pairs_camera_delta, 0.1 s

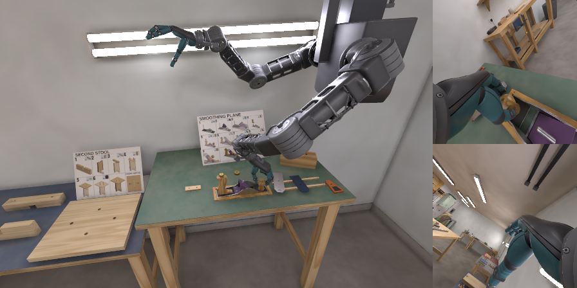R -202 -345 724, -75 66 5, -58 -61 -54, 96, tips 15 -12 123, 21 106 124, 4 106 125, -13 107 122. L 223 186 969, 8 88 47, -92 -12 37, 29, tips 21 -25 124, 22 -71 125, 6 -67 124, -10 -43 56. Base. Camera 680, -5 -88 -47

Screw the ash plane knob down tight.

R: position x=+0 y=+0 z=-1 rotation rx=-0.1 ry=+0.0 rz=+0.0 thumb thumb_x=+0 thumb_y=+0 thumb_z=+0 index index_x=+0 index_y=+0 index_z=+0 middle middle_x=+0 middle_y=+0 middle_z=+0 ring ring_x=+0 ring_y=+0 ring_z=+0 | L: position x=+0 y=+1 z=-3 rotation rx=-0.2 ry=+0.4 rz=+0.4 grip=-14 thumb thumb_x=-2 thumb_y=-10 thumb_z=-2 index index_x=+0 index_y=+6 index_z=-1 middle middle_x=+0 middle_y=+3 middle_z=-1 ring ring_x=+0 ring_y=+1 ring_z=+1 | base forward=+0 left=+0 turn_left=+0.0
